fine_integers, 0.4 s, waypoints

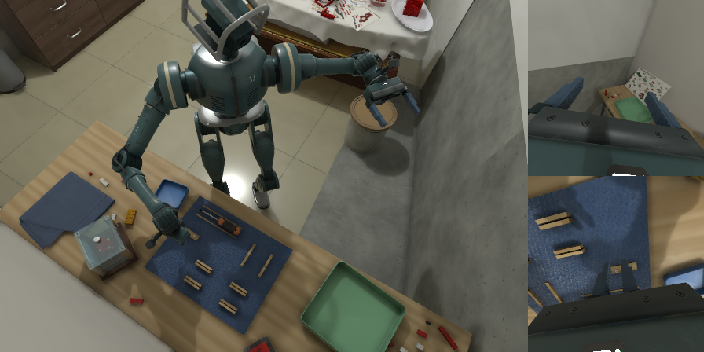R 513 -309 107, 1 0 -100, -69 -72 0, 18. L 441 451 523, 98 16 -13, 16 -99 1, 110. Base. Camera 965 -102 1308, -47 12 -88, 23 97 1
51282,-30867,10715,-29101,11765,-83,1795,44101,45081,52338,-22858,-1948,-19986,11000,0,0,0

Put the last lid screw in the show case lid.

47955,-26279,7646,-30653,6410,35,1795,44102,45085,52330,-22860,-1951,-19985,11000,6,25,1
